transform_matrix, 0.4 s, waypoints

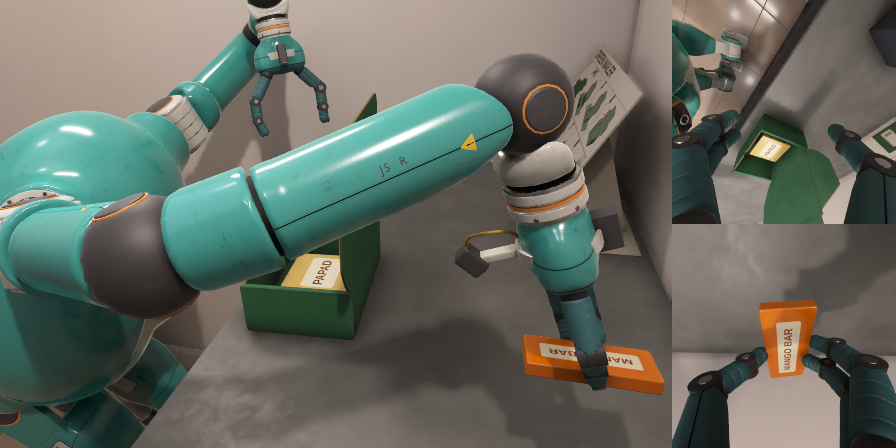R 687 -386 992, 32 -4 -95, 12 99 -1, 40, tips 0 -26 145, 12 34 146, -12 28 146. L 344 183 1054, 15 -20 -97, 93 36 7, 98, tips 0 58 146, 12 -57 147, -12 -57 147. Base. Camera 516 -778 1321, -10 89 -44, 99 8 -7
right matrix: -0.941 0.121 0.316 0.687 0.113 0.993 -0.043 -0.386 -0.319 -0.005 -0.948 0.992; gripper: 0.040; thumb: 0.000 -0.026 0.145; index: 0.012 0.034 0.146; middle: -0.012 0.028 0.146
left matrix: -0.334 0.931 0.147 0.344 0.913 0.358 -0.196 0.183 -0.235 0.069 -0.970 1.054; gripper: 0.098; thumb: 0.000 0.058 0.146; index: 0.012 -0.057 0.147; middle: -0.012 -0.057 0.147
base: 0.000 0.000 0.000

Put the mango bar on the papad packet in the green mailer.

right matrix: -0.942 0.121 0.312 0.546 0.114 0.993 -0.041 -0.353 -0.315 -0.003 -0.949 1.000; gripper: 0.025; thumb: 0.000 -0.011 0.140; index: 0.012 0.024 0.144; middle: -0.012 0.012 0.142
left matrix: -0.334 0.931 0.147 0.344 0.913 0.358 -0.195 0.183 -0.234 0.069 -0.970 1.054; gripper: 0.099; thumb: 0.000 0.059 0.145
